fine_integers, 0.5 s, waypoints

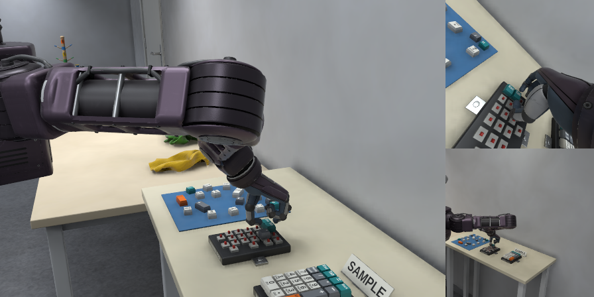R 461 -218 32, -4 1 -100, 97 -24 -4, 12, tips 14 22 91, 14 57 92, 5 37 60, -8 35 52, -18 33 47. Base. Camera -20 -859 428, 50 82 -29, 85 -53 -4
46070,-21759,3194,-24525,-19186,367,1206,1427,2205,9062,1434,5674,9208,515,3667,5994,-813,3455,5221,-1816,3292,4727,0,0,0

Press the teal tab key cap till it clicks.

44519,-21618,2151,-24191,-18933,822,1243,1436,2220,9066,1481,5619,9204,516,3664,6182,-814,3435,5503,-1774,3257,4860,3,-3,0
